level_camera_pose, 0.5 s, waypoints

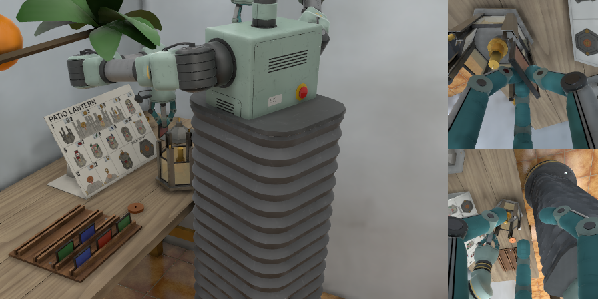R 73 346 1683, 0 100 0, 40 0 -92, 44, tips 0 -30 147, 26 15 147, -26 15 146. L -202 642 1562, 0 100 7, -93 -3 36, 1, tips 0 12 146, 5 -4 146, -5 -4 145. Base. Camera 854, 1 43 90, 100 -1 0
R518587671500600500540500408044t500500500i500500500m500500500 L450661641500600507407497536001t500500500i500500500m500500500 B500500500

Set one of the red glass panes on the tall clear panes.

R518586671500600500540500408044t500500499 L450674641498600501407497535017t500479488i477515481m523515482
